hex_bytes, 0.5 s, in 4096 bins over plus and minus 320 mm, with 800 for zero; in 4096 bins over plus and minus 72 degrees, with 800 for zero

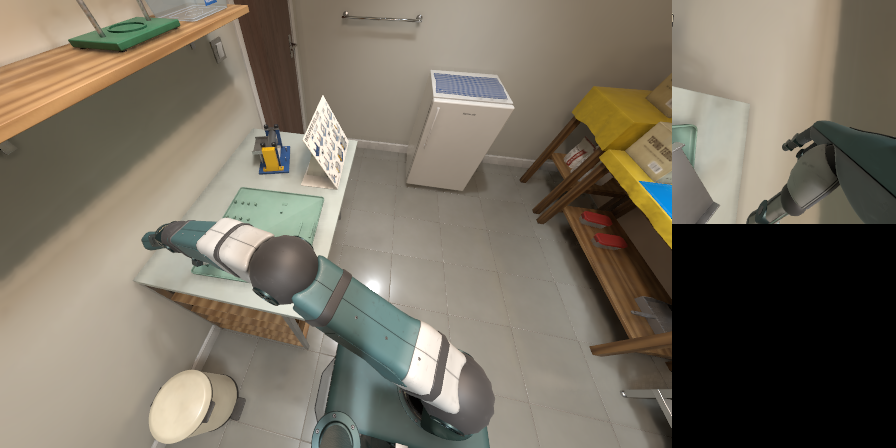R -519 590 397, -23 68 70, -96 -3 -28, 59, tips 18 -7 124, 21 99 126, 6 35 76. Base. Camera 803, 0 80 60, 100 0 0

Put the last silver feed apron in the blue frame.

8257C883781A8ED945637800800800800800800800800800800800800
